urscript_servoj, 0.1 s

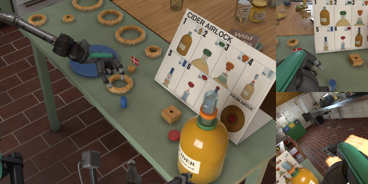R joints 35 44 38 122 70 -92 68, 481 -376 383, 51 74 -44, 82 -57 0, 96, tips 15 -12 123, 21 106 124, 4 106 125, -13 107 122, -28 104 102. L joints 68 81 -69 129 35 -47 110, 532 220 105, 31 -54 -78, -87 -49 -1, 26, tips 15 -18 125, 15 -76 126, 6 -43 75, -10 -40 66, -21 -39 59. Torso joints 175. Camera 306 -824 1061, 20 69 -69, 96 -29 0
servoj([0.6037, 0.7658, 0.6707, 2.1248, 1.2220, -1.6057, 1.1791]) # right
rq_move(0) # right
set_thumb([0.015, -0.012, 0.123]) # right
set_index([0.021, 0.106, 0.124]) # right
set_middle([0.004, 0.106, 0.125]) # right
set_ring([-0.013, 0.107, 0.122]) # right
set_little([-0.028, 0.104, 0.102]) # right
servoj([1.1805, 1.4150, -1.2055, 2.2565, 0.6195, -0.8134, 1.9239]) # left
rq_move(185) # left
set_thumb([0.015, -0.018, 0.125]) # left
set_index([0.015, -0.076, 0.126]) # left
set_middle([0.006, -0.043, 0.075]) # left
set_ring([-0.010, -0.040, 0.066]) # left
set_little([-0.021, -0.039, 0.059]) # left
set_torso([0.175])

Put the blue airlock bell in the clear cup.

servoj([1.1456, 1.4173, -1.2210, 2.2469, 0.5646, -0.7834, 1.9537]) # left
rq_move(184) # left
set_ring([-0.010, -0.040, 0.067]) # left
